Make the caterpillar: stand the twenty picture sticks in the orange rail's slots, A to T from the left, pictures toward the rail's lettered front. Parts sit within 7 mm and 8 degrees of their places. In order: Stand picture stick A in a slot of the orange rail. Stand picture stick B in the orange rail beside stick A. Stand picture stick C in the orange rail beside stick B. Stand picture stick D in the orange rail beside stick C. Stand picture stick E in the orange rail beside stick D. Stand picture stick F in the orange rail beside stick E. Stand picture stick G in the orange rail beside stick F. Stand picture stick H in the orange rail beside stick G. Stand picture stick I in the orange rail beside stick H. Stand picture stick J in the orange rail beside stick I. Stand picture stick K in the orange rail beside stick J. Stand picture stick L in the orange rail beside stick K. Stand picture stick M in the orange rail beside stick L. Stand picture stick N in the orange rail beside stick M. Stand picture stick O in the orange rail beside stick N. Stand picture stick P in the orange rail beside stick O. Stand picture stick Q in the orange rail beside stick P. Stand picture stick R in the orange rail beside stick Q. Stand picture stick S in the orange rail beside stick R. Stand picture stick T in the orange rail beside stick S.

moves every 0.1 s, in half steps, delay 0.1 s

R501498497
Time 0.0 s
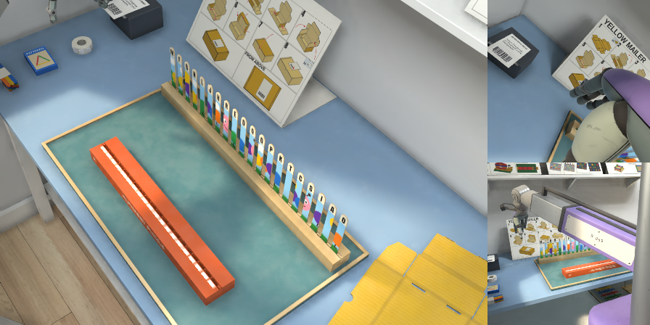C550 R411706536500600500576500565093t515490622i521603619m504605623r487605619l472601598e384664493

Rm500499500
Ri498500500m500485501r500493502l500498501
Ri496500500m500461494r500464501l501481507
Ri495500500m501443477r501442485l504457503
Rm502451466r503441464l509441481
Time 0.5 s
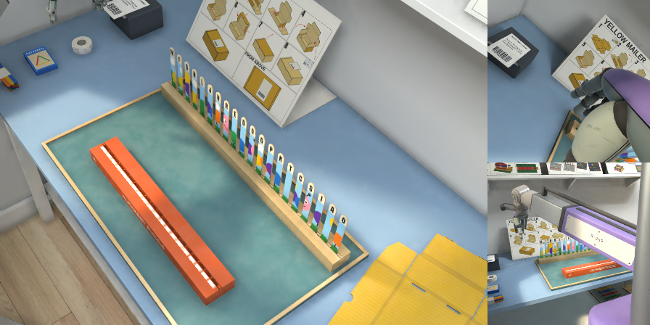C550 R411706536500600500576500565085t515490622i518603619m504576621r487581622l472589604e384664493

Rm502473472r504464463l509454467
Rm501490485r502486474
Rm501497494l503494489
Rr501499495l501499498
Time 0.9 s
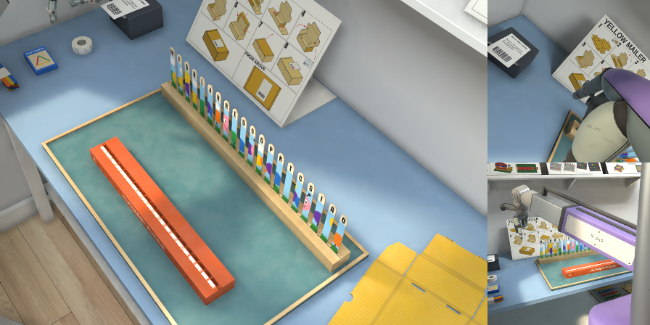C550 R411706536500600500576500565065t515490622i516603619m506537589r491532582l481534574e384664493

Rl501499498 B499497495
Rr500499497 B496489481
Rl501500498 B491478464
B487469449
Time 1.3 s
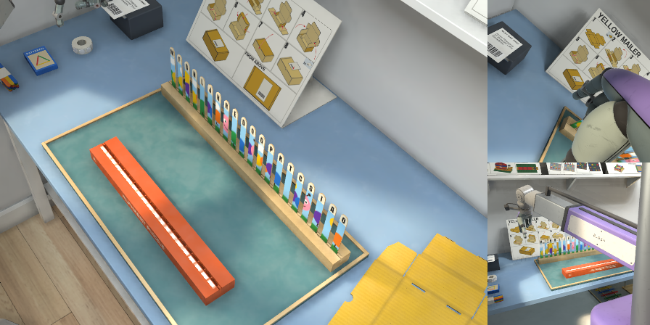C550 R418707530500600499579500562065t515490622i516603619m507536587r491531579l481532572e388664490

Rl501500499 B484464440
B483463436
B485465440
B487470449
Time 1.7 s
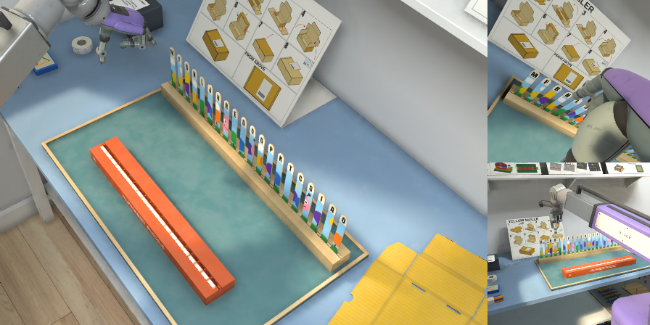C550 R449706496500600500588500547065t515490622i516603619m507536587r491531578l482532571e411664464

B491480465
B496490482
hold
hold
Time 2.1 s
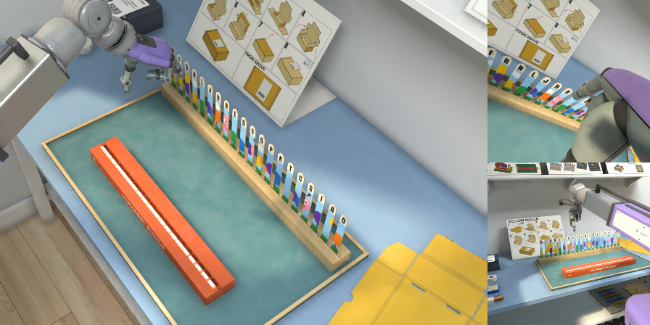C550 R462706478500600500592500540065t515490622i516603619m507536587r491531578l482532571e423664445

hold
hold
R516498487t500502500i500499500
R533498475t500505500i500496501
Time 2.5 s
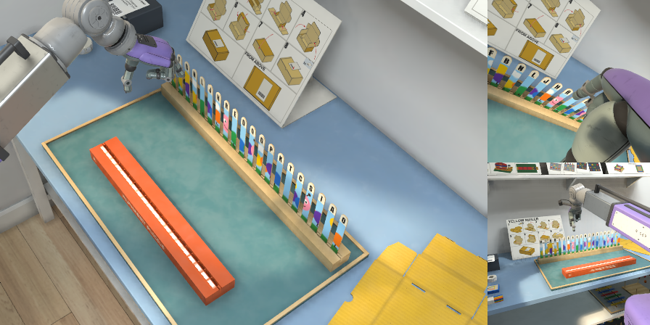C550 R462706478500600500592500539065t515490622i516603619m507536587r491531578l482532571e424664445

R553498462t500508500i499493502
R569498453t500510500i499491503
R584500442500498500500t500510499i499491501
R594500435t500510493i500491496
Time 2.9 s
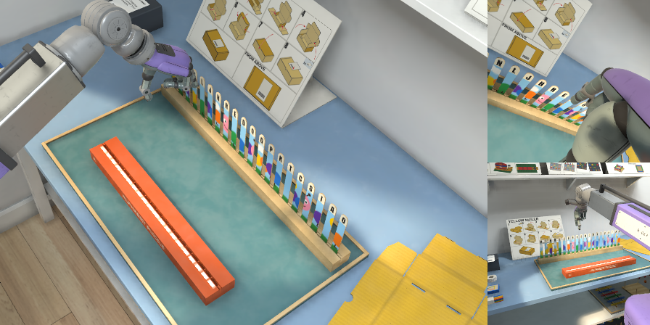C550 R473706471500600500592500540050t515500622i515594621m507536587r491531578l482532571e431664440

R599500433501496502500t500511488i500491491
R601500432501496502500t501510487i501491486
R601502432499494503500t501509490i501491488
R600504430499494503500t501509494i502490493
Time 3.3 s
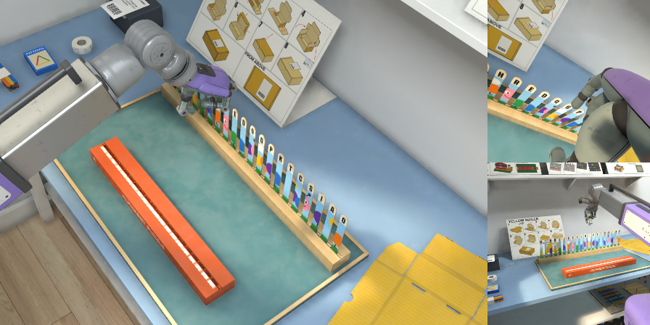C550 R492707458498600500591502542030t516514609i515582610m507536587r491531578l482532571e449664430

R600504430501492502500t501510496i502490497
R600506430501492502500t501510498i501491499
R599508431499492503500t501509499
R600512430499494503500t500502500i500495500
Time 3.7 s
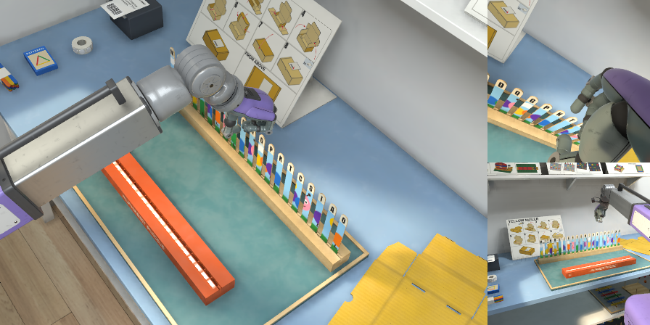C550 R512708445496600499588504547012t517526604i517570605m507536587r491531578l482532571e468664418

R599516433501494502500i501496500
R599520433501494502500t500499500
R598526434500494500500t500502500i500498500
R594534435500496500500t500501499i500498499
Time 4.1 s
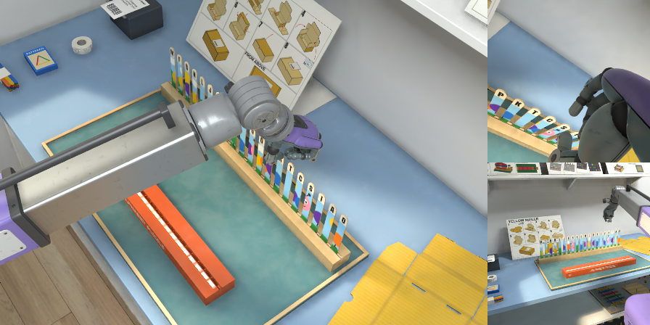C550 R531712432494600499586506551008t517528604i518565605m507536587r491531578l482532571e488666407

R585542439500498500500t501505498i501494497m500499497r500499497l501500498
R574546448500498500500t500502500i500500499m499500500r500500499l501500500
R555550461t500502500i500499500m499500500l501500500
R538550472t500500501i500503502m500501502l500500501
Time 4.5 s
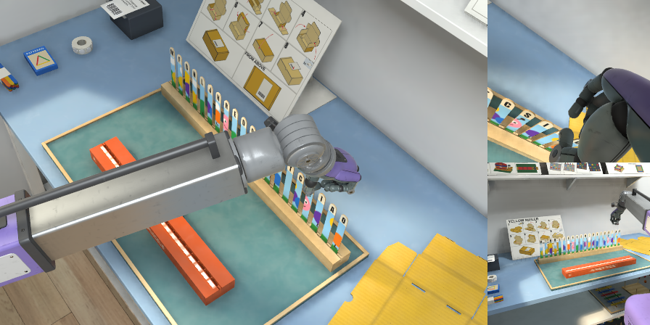C550 R548721422493600499585507553003t518531604i519562603m506536586r491531577l482532570e504672398

R521542482i500502501
R510530489
R502516495
hold
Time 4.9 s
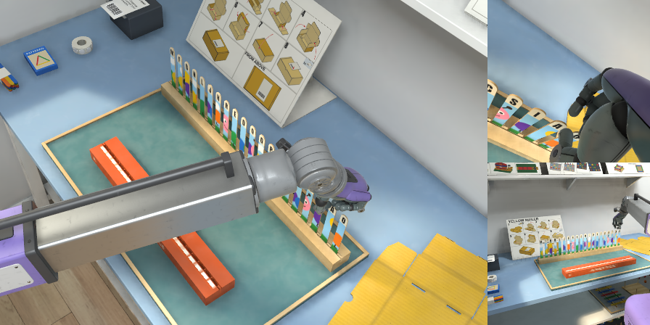C550 R552729419493600499585507553004t518531604i519564605m506537587r491531578l481532570e510680394

hold
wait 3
R498494496
hold
hold
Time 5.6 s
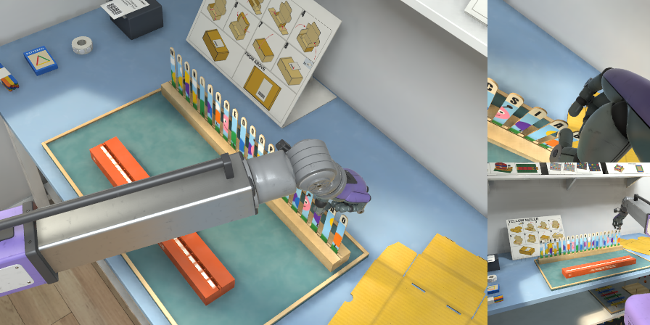C550 R552729419493600499585506553004t518531604i519565605m506537587r491531578l481532570e509681394

hold
R502520504t500501500i500499500
R505540507t500505500i500496500
R504540505i500496500
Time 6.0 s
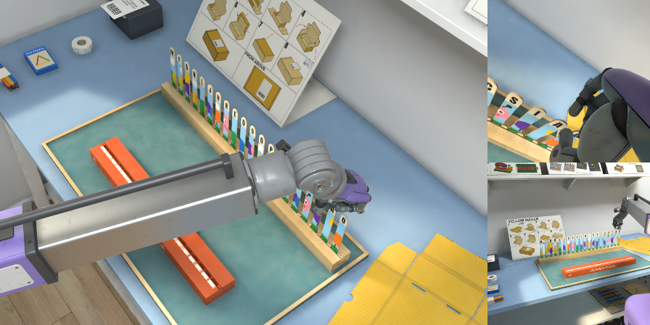C550 R552730419494600499585506553004t518532604i519564605m506537587r491531578l481532570e510681394

R500524500i501495499
R497508499i501495499
Rt500501500i501495499
Rt500502500i500495499
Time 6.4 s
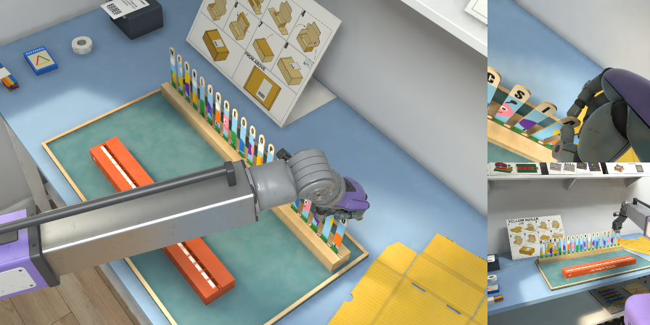C550 R552736419493600499585506553000t518536604i519558604m506537587r491531578l481532570e510687395

Rt500503500i500496499
Rt500503500
R499498498500502500500t500503499
Rt500502497i501496497m500499499
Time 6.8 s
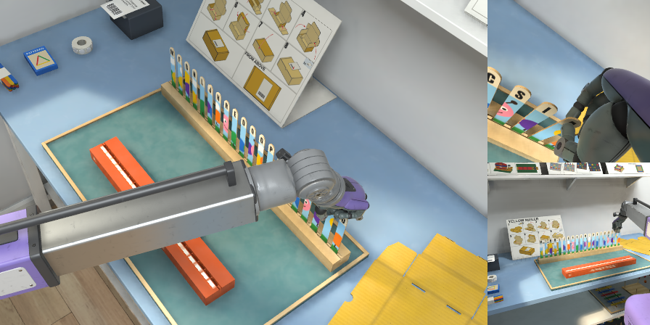C550 R552736420493600499585506553000t518539605i520554603m506537587r491531578l481532570e510687395

Rt501508494i502490493m500498496r500499496l502500497
Rt502514490i503486489m500498496l502499496
R499490498t502515490m500498496r500499496
R499474498t503517489i503486489m500498496r500499496l502500496
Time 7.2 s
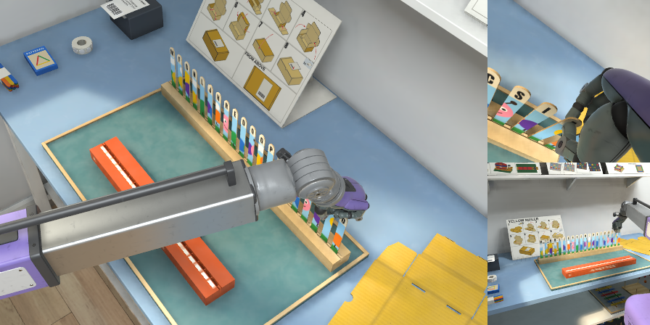C550 R552736420493600499585506552000t518540603i520551602m506535584r491530575l482532567e510687395

R498458496m500498496r500499496l502500496
R497444497m500499496r500499496l501500496
R484446487m500499496r500499496l501499496
R459454476m500499496r500499496l500500496
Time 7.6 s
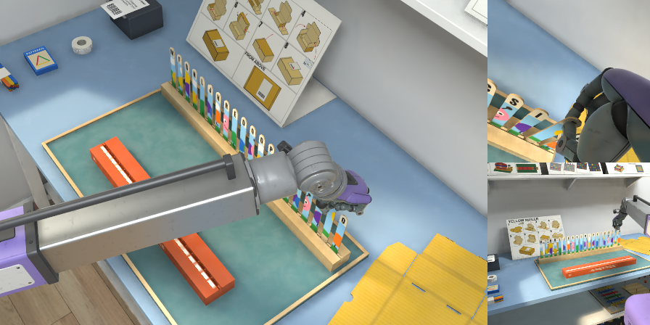C550 R552730419493600499585506552000t518540603i520551602m507533579r492529571l483531562e510681395

R428472481m500499496r500499496
R406486508m500499496r500500496l500500498
R395496535498498501500
R395500550m500500497r500500497l501500499
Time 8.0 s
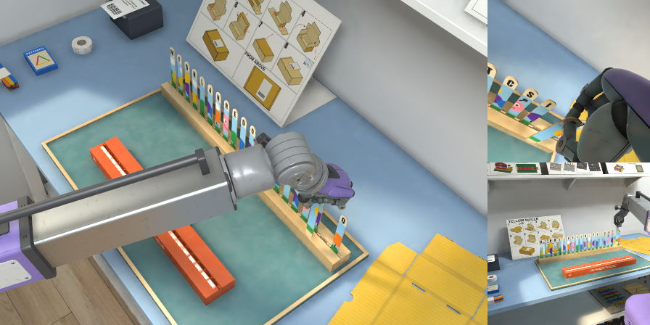C550 R541723418494600499585506552000t518540603i520551602m507532574r492528567l483531558e498676393

R395500559498500501500
R396498563497500499500
R399498564m500501498r500501498
R401498563
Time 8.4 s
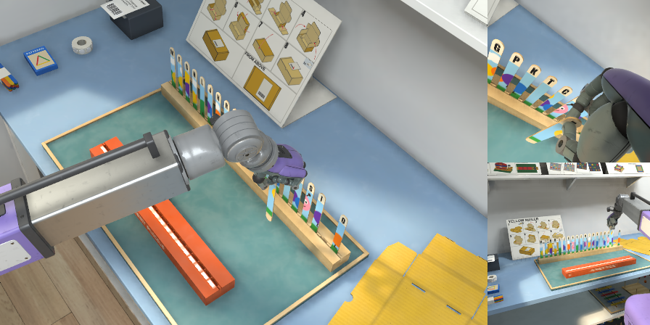C550 R521724428494600497585506552000t518540603i520551602m507532571r492528565l483531557e479677402

R399498564500500500500
R399498564499500498500
R400500565
R402500565497498499500
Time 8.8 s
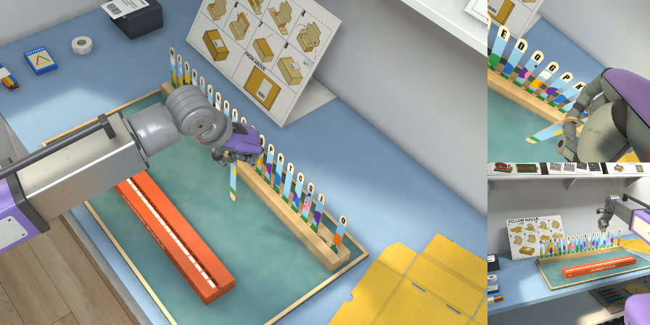C550 R502724441496600496585506552000t518540603i520551602m507533570r492529565l483531556e461677413

R402500565
R401500563497500499500
R401502563
R398502562
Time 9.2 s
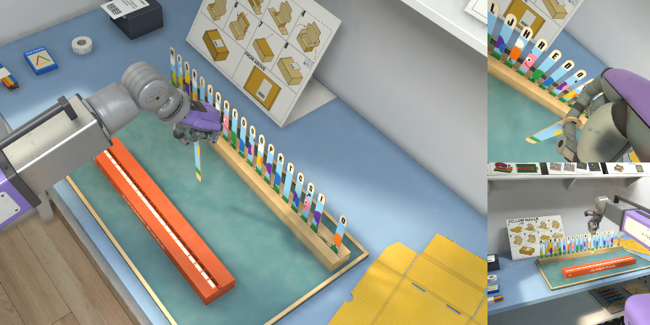C550 R483724454497600494585506553000t518540603i520551602m507533570r492529565l483531556e443678424

R398502562498498501500
R397502560
R398504557
R397504554
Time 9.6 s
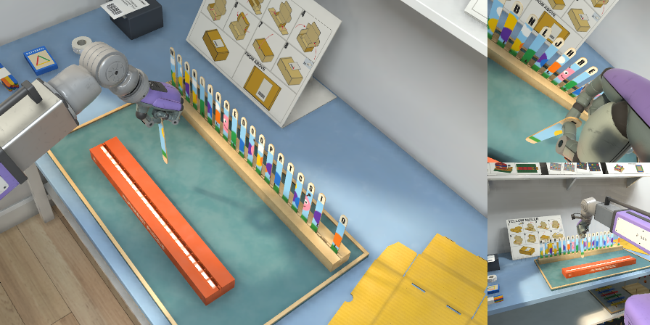C550 R463725467498600493585506553000t518540603i520551602m507533570r492529565l483531556e426678434

R399504548
R402506540
R412508529
R423508518
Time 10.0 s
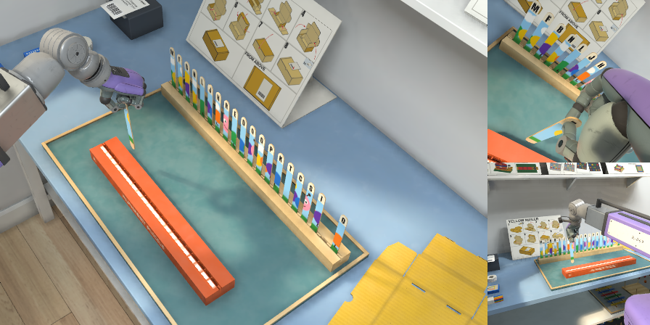C550 R443726477498600493585506553000t518540603i520551602m507533570r492529565l483531556e410680442

R440506507500500500500
R457506497
R475504493
hold
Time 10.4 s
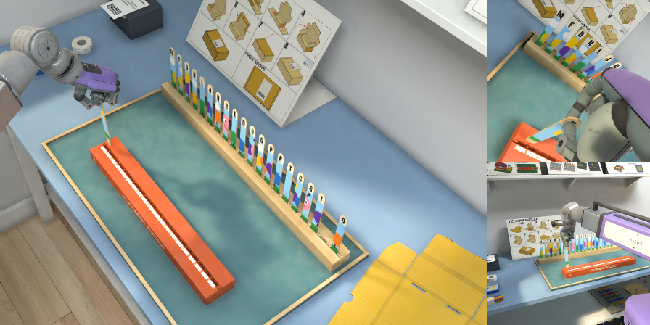C550 R431728479498600493585505553000t518540603i520551602m507533570r492529565l483531556e399681443

hold
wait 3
R501498497
hold
R502498499
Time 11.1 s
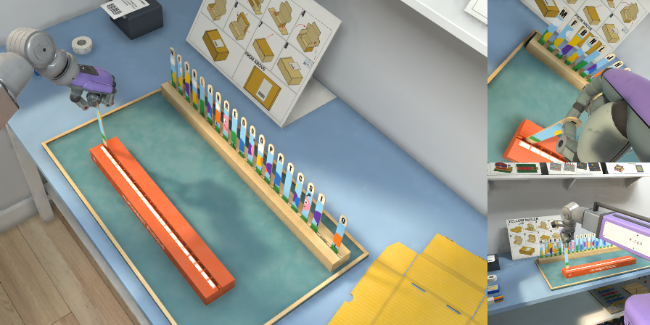C550 R430728479498600493585506553000t518540603i520551602m507533570r492529565l483531556e398682443

hold
hold
hold
R501500497
R500504496503500501500
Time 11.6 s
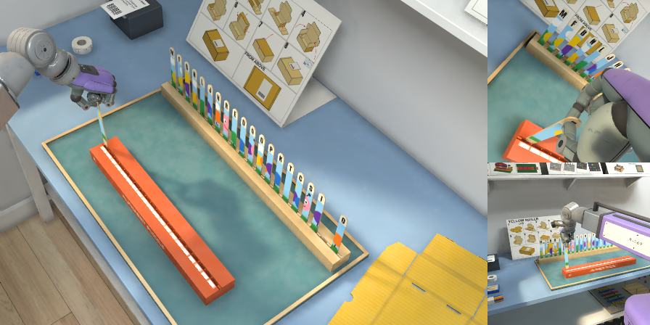C550 R430728479498600493585506553000t518540603i520551602m507533570r492529565l483531556e398682443

R502508495503500503500
R502510495
R501510497
R499510498
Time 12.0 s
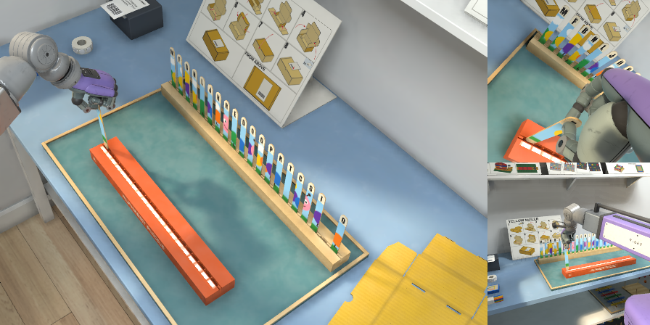C550 R430730479496600494585506553000t518540603i520551602m507533570r492529565l483531556e399683442

R499510498
R501512497
R501512497
R499512498
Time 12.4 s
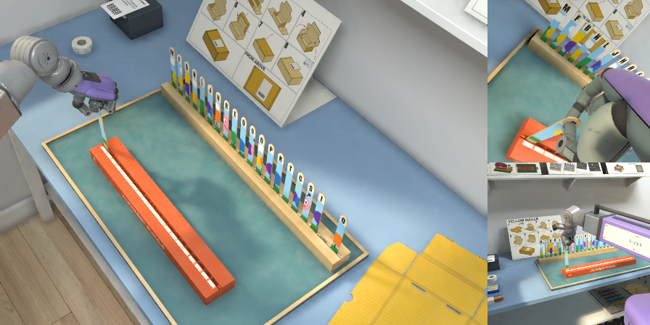C550 R430733479496600494585506553000t518540603i520551602m507533570r492529565l483531556e399685442

R499510498
R499510498
R501510497
R501512497
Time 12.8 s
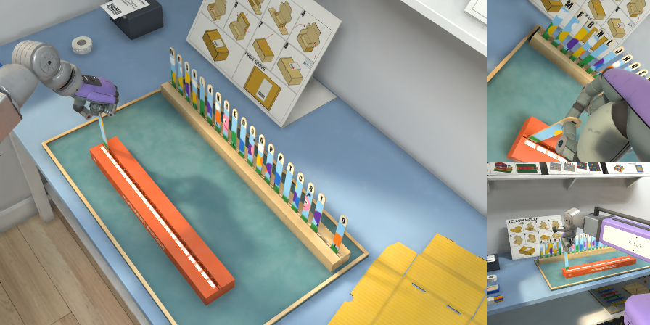C550 R430735479496600494585506553000t518540603i520551602m507533570r492529565l483531556e399687442

hold
R499504498
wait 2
Rt503516490i503487490
R500500500t502508496i502494496r500500499
R498500501t500499500i500501500r500500499
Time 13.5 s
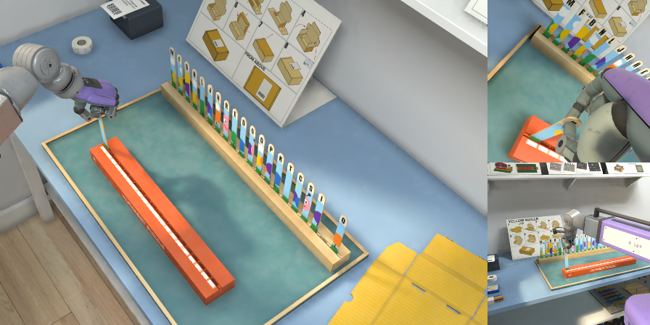C550 R430736479496600494585506553000t518540603i520551602m507533570r492529565l483531556e399688442

Rr499500500
Rt500499500r499500500
Rt500499500i500501500r500500499
R501498497t500498500r500500499
R501486497t500494500i499505502m500500502r500500501l500500502
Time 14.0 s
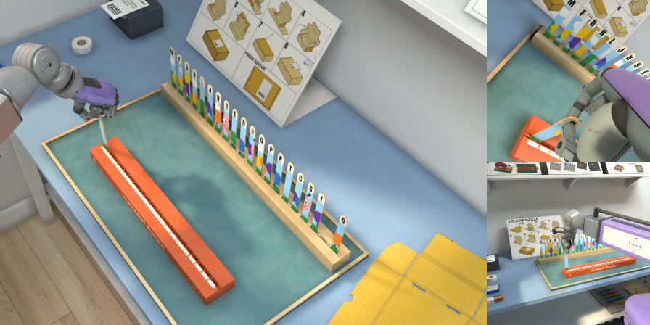C550 R430736479496600494585506553000t518539603i520553602m507533570r492529565l483531556e398688442

R502470499t500490501i498512503m500501508r500501507l500499505
R503454503m500501506r500501505l499501507
R510446509t500497500i499506501m500502510l500500507
R531456526m500502506r499501503l500501508
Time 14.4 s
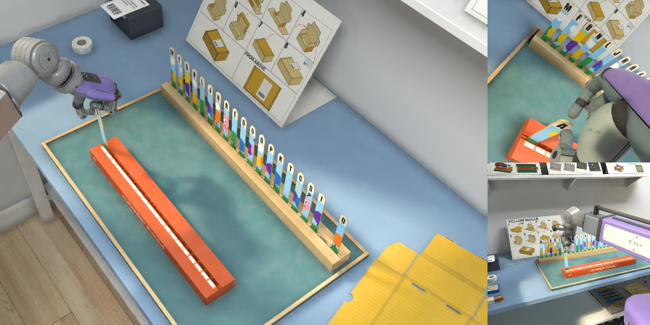C550 R430732479496600494585506553004t517529604i518563605m507533576r492529570l483530561e399685442

R552472545503502501500t500502500m500503505l500501506
R570488561t500502500m500501503r499501503l500502505
R578494569503500501500m499501503r500501503l500501502
R583498571503500501500l500501502
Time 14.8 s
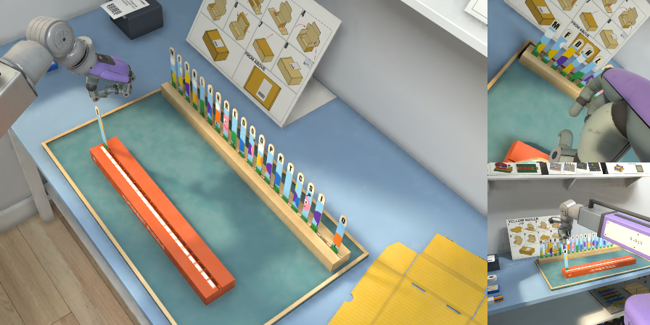C550 R439726487496600495585506552005t517530604i518565605m507536583r491531575l482531568e407679450

R584500573505500502500m500501502r500500502l500501502
R584500573m500500502
R581502572504500500500m500500502
R575506568504500500500
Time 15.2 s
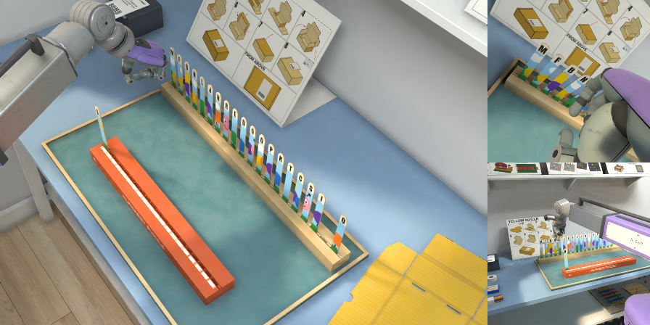C550 R455726501494600496585507552004t517531604i518565605m506536585r491531578l481532570e423678464

R570508561
R561508550
R549508542
R534508529
